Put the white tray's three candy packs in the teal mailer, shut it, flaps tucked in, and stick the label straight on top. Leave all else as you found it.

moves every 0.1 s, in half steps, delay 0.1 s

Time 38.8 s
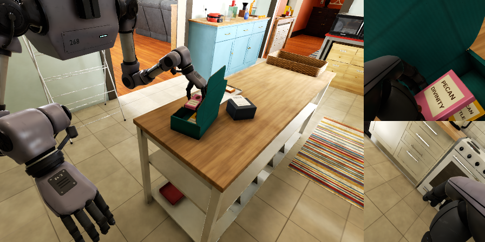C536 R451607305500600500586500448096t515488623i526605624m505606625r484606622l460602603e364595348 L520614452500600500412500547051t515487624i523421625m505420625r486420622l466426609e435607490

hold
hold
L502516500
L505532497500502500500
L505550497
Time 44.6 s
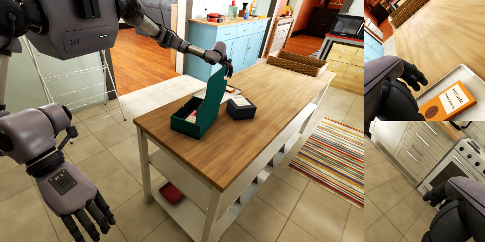C536 R451607305500600500586500448096t515488623i526605624m505606625r484606622l460602603e364595348 L576622548499600501429500430076t515498625i525408625m505408626r485408622l463410609e477567547

hold
L505512503
L510526508
L514542509
L515552513500500498500
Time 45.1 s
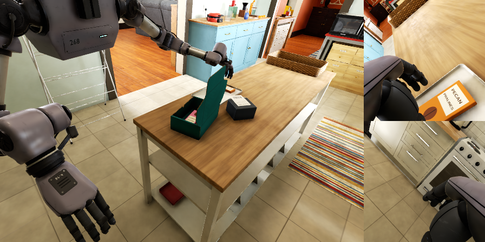C536 R451607305500600500586500448096t515488623i526605624m505606625r484606622l460602603e364595348 L578626549499600500429500430076t515498625i525408625m505408626r485408622l463410609e478572542

L512556510
L507554507
L502544502
L500534500
L500518500
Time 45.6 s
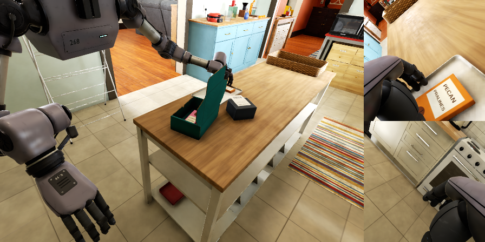C536 R451607305500600500586500448096t515488623i526605624m505606625r484606622l460602603e364595348 L580640551500600500429500430076t515498625i525408625m505408626r485408622l463410609e480579533

hold
hold
Lt500499500i500502500m500501500r500501500l500502501
Lt500496500i499506500m500505500r500504500l501505501
Lt500492500i499509500m500508500r501508500l502508501
Lt500490500i499510500m500511500r501510500l502509500
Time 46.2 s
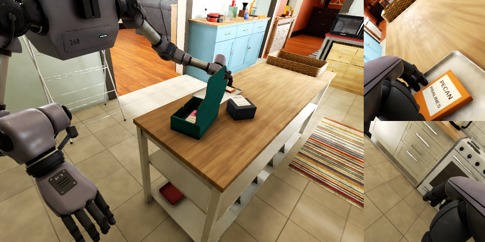C536 R451607305500600500586500448096t515488623i526605624m505606625r484606622l460602603e364595348 L580641551500600500429500430070t515496625i524412625m505411626r485410622l464414610e480579532

Lt500489500i499511500m500511500r501511500l502509499
Lt500490500i499511500m500511500r501511500l502509499
Lt500501500i500504500m500504500l501505500
Lt501494499i500501499m500500499r500501500l500501500
Lt501485498i500503499m500500498r500501499
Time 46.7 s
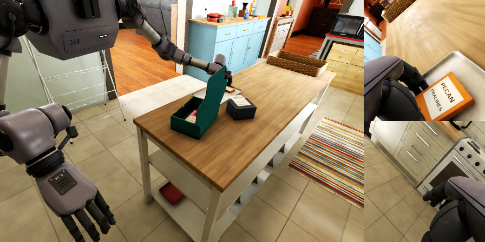C536 R451607305500600500586500448096t515488623i526605624m505606625r484606622l460602603e364595348 L580641551500600500429500430054t515491625i523423626m505422626r487423622l466426609e480579532

Lt501479498i500505500m500501499r500501499
Lt501482498i500507499m500504499l500499500
Lt500482498i499511499m500507499r500502500l500502500
hold
hold
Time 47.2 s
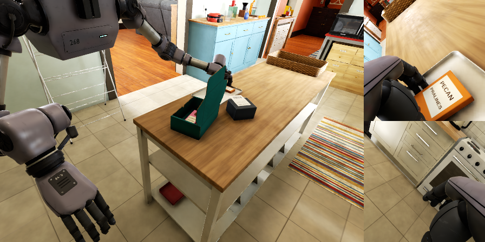C536 R451607305500600500586500448096t515488623i526605624m505606625r484606622l460602603e364595348 L580641551500600500429500430052t515487624i523421625m505420625r486420622l466426609e480579532

L500480498500502500500
L496462493
L486452470500510500500
L473450444500518502500
L459456427500522502500
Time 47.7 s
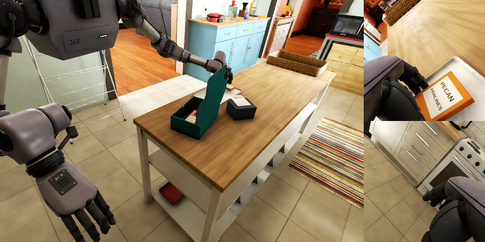C536 R451607305500600500586500448096t515488623i526605624m505606625r484606622l460602603e364595348 L579634548501600500426501433051t514487624i523421625m505421625r486420622l467427609e478576538

L453456416498528500500
L450460414498530500500
L448464412498530502500
L448468410498532502500
L446472411498534502500
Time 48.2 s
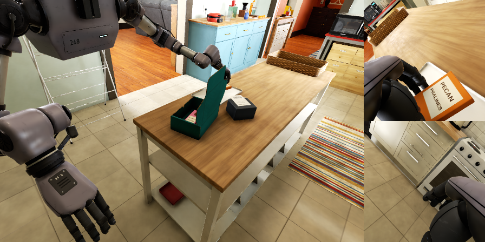C536 R451607305500600500586500448096t515488623i526605624m505606625r484606622l460602603e364595348 L566623526501600501412501453051t514487624i523421625m505421625r486420622l467427609e470565552

L443476409498534502500
L444480411498534502500
L441482408498536502500
L441486408498536500500
L441490408498538500500
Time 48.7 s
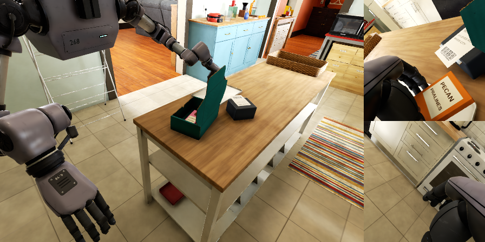C536 R451607305500600500586500448096t515488623i526605624m505606625r484606622l460602603e364595348 L549616499500600501401500487051t514487624i523421625m505421625r486420622l467427609e464568553

L443494409498536502500
L443494407498536502500
L443496407500536500500
L445498409500536500500
L447498407500536500500
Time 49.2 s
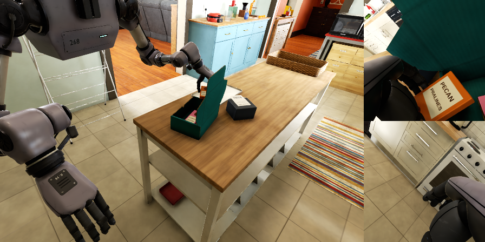C536 R451607305500600500586500448096t515488623i526605624m505606625r484606622l460602603e364595348 L533615474500600501402500521051t514487624i523421625m505421625r486420622l467427609e448598524

L452498412500534500500
L455500419500532502500t502482498
L465500438500524502500
L477500456500516502500
L489500478500510500500
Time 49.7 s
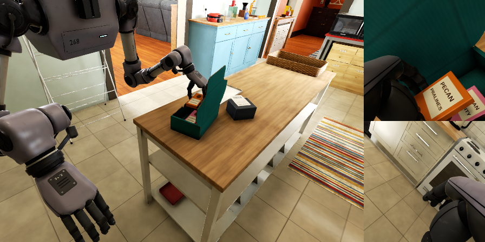C536 R451607305500600500586500448096t515488623i526605624m505606625r484606622l460602603e364595348 L521614453500600501411500546051t515487625i523421625m505421625r486421622l467427609e436607490

L496500493
hold
hold
hold
hold
L500500502
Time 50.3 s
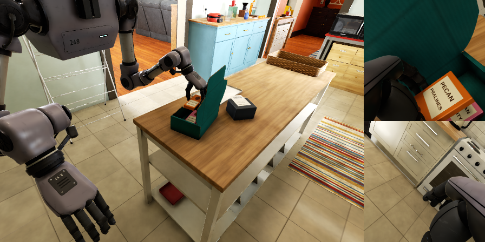C536 R451607305500600500586500448096t515488623i526605624m505606625r484606622l460602603e364595348 L520614451500600501413500549051t515487625i523421625m505421625r486421622l467427609e435607488

hold
L500500502
hold
hold
L502520498
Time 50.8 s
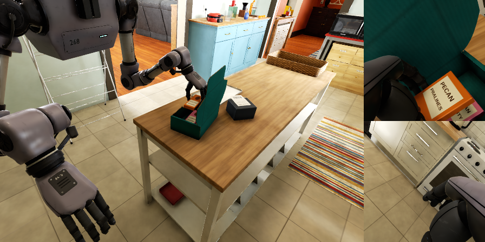C536 R451607305500600500586500448096t515488623i526605624m505606625r484606622l460602603e364595348 L520614452500600501413500549051t515487625i523421625m505421625r486421622l467427609e435607489

L505542497
L505562497
L504572497
L502566498
L500546500t501486498i500507499m500504500
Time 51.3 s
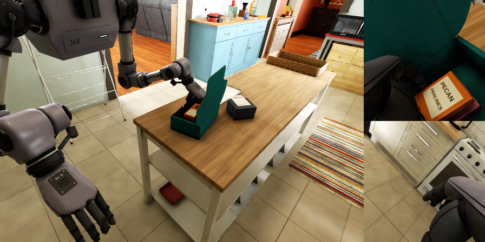C536 R451607305500600500586500448096t515488623i526605624m505606625r484606622l460602603e364595348 L521630451500600501413499549051t515487625i523421625m505421625r486421622l467427609e430607492

L500526500t500495500i500502500m500501500r500501500
Lt500501500i500499500m500499500r500499500
Ll500499500
L500500500i500499500m500499500r500499500l500498500
Lt500501500i500499500m500499500r500498500
Lt500503500i500497500m500497500r500496500l499496500
Lt500506500i501493500m500494500r499493500l498492500
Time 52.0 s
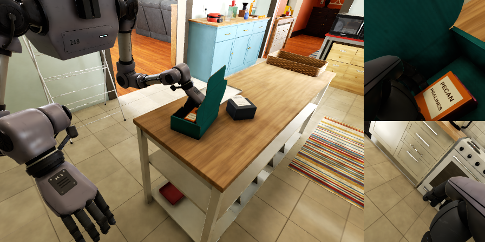C536 R451607305500600500586500448096t515488623i526605624m505606625r484606622l460602603e364595348 L521633451500600501413500549056t515490625i524419625m505419625r486419622l466426609e429607492

Lm500494500l498491500
Lt500502500l498491500
hold
hold
L500484500l500499500
L498464500t500499500i500502500m500502500r500501500l501503500
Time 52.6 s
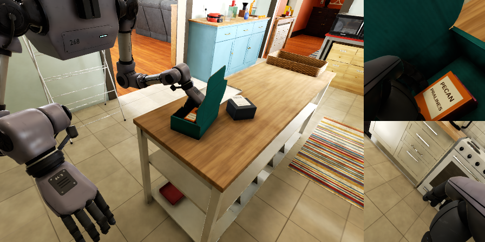C536 R451607305500600500586500448096t515488623i526605624m505606625r484606622l460602603e364595348 L521633451500600501413500549067t515494625i524413625m505413625r486413622l464413609e429607492

L498442502t500495500i500505500m500505500r500505500l501506500
L496428501498500500500t500492500i499508500m500509500r501508500l502509500
L487424496496502503500t500490500i499510500m500510500r501510500l502509500
L480428492493504504500t500489500i499511500m500511500r501511500l501505500
L480442490493504504500t500491500i500505500m500505500r500505500l501505500
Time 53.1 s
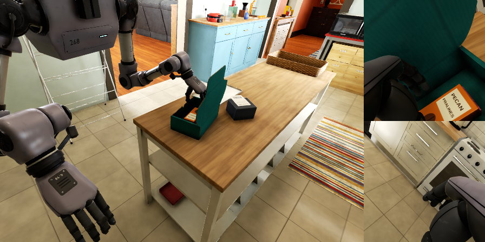C536 R451607305500600500586500448096t515488623i526605624m505606625r484606622l460602603e364595348 L519616451500600498413500550049t515486625i523422625m505423626r486422622l466424609e434607489

L486460493494504501500t500497500i500504500m500504500r500505500
L493480495496504501500t500501500i500501500m500501500
L498494498498502502500t501497499i500504499m500503499
Lt500498500i500501500m500501500
Lt500496500i500502500m500501500
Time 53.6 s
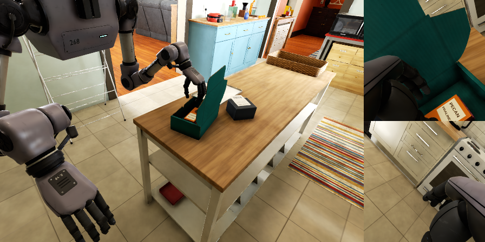C536 R451607305500600500586500448096t515488623i526605624m505606625r484606622l460602603e364595348 L516608449498600495415501552036t515479624i523429625m505429625r487428622l466427609e436607488

Lt500493499i500503500m500501500
Lt501500500i500499500m500499500 B496503500
Lt500502500m500499500 B490509500
Li500498500 B482517500
B475523500
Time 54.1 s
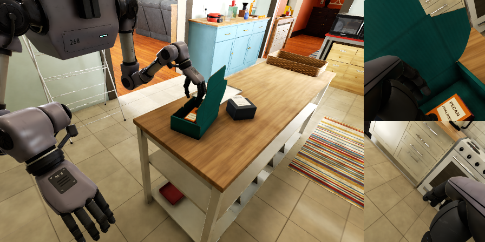C536 R450607307500600500586500448096t515488623i526605624m505606625r484606622l460602603e363595351 L516608450498600494415501552033t515476624i523429625m505428625r487428622l466427609e435607490

B469529500
B464533500
B460538500
B456541500
B453543500
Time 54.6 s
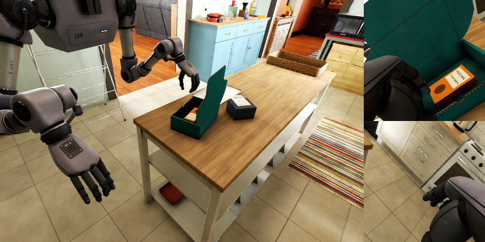C536 R443607334500600500586500448096t515488623i526605624m505606625r484606622l460602603e354595380 L508608478498600495415501552035t515478624i523428625m505428625r487428622l466427609e427607520

B450545500
B450546500
B451546500
B452545500
B456541500
